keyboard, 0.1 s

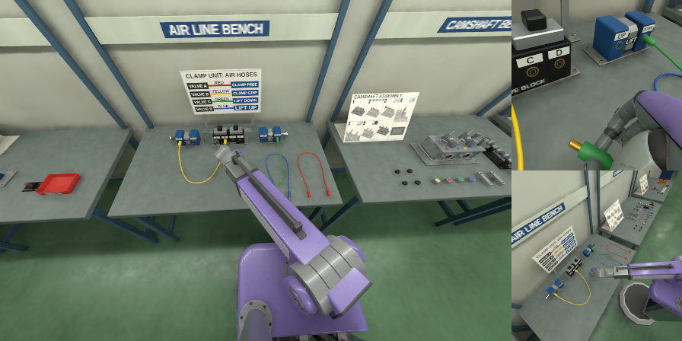R -140 778 616, -40 89 24, 78 18 60, 0, tips 19 35 105, 19 58 104, 7 32 70, -8 29 64, -17 31 56. Base. Camera 855, 0 82 57, 100 0 0

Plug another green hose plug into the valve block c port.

B 13 19 0.0
